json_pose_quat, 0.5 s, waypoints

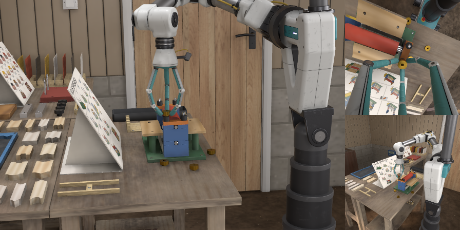R 419 -178 161, 0 0 -100, 19 98 0, 26, tips 0 -20 199, 16 9 200, -17 9 200. Base. Camera 634 1594 588, -13 -96 -24, -99 14 -2
{"arm": {"position": [0.419, -0.178, 0.161], "rotation": [0.002, 0.096, 0.995, 0.002], "gripper": 0.026, "thumb": [0.000, -0.020, 0.199], "index": [0.016, 0.009, 0.200], "middle": [-0.017, 0.009, 0.200]}, "base": [0.000, 0.000, 0.000]}

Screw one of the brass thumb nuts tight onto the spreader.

{"arm": {"position": [0.419, -0.179, 0.161], "rotation": [0.003, -0.506, 0.863, 0.001], "gripper": 0.031, "index": [0.020, 0.011, 0.200], "middle": [-0.020, 0.011, 0.200]}}
